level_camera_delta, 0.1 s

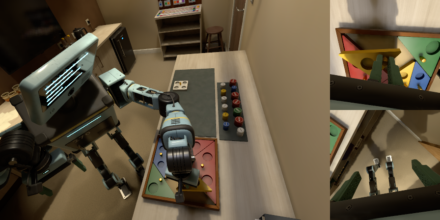R -431 494 212, 0 100 0, -78 0 -63, 110. L -37 652 229, -1 100 1, -93 -1 36, 13. Base. Camera 767, -12 70 70, 98 17 0

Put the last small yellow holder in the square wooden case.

R500500500 L503519480499512499487 B500500500
